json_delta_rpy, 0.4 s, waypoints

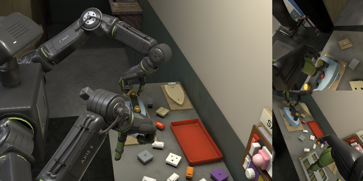R 377 -274 213, 0 1 -100, 82 57 0, 96, tips 15 -12 123, 23 106 124, 6 106 125, -10 40 66, -21 39 60. L 436 117 131, -1 0 -100, 85 -53 -1, 35, tips 15 -22 124, 24 -72 125, 6 -72 125, -10 -40 66, -21 -39 60. Base. Camera 271 -856 782, 15 82 -55, 99 -16 3

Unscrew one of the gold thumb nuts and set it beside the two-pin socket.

{"right": {"position": {"x": 0.0, "y": 0.1, "z": -0.1}, "rotation": {"roll": 0.0, "pitch": -0.1, "yaw": 0.4}, "thumb": {"thumb_x": -0.1, "thumb_y": 0.3, "thumb_z": 0.1}, "index": {"index_x": 0.1, "index_y": 0.1, "index_z": 0.0}, "middle": {"middle_x": -0.4, "middle_y": 0.0, "middle_z": 0.0}, "ring": {"ring_x": -0.1, "ring_y": -0.1, "ring_z": 0.3}, "little": {"little_x": -0.2, "little_y": 0.1, "little_z": 0.4}}, "left": {"position": {"x": 1.6, "y": -1.2, "z": -4.3}, "rotation": {"roll": -0.2, "pitch": -0.4, "yaw": 0.0}, "thumb": {"thumb_x": 0.1, "thumb_y": 0.5, "thumb_z": 0.4}, "index": {"index_x": 0.3, "index_y": -0.9, "index_z": 0.5}, "middle": {"middle_x": 0.0, "middle_y": -0.7, "middle_z": 0.5}, "ring": {"ring_x": 0.0, "ring_y": 0.1, "ring_z": 0.2}, "little": {"little_x": 0.6, "little_y": 0.5, "little_z": -0.2}}, "base": {"forward": -0.2, "left": -0.2, "turn_left": 0.0}}
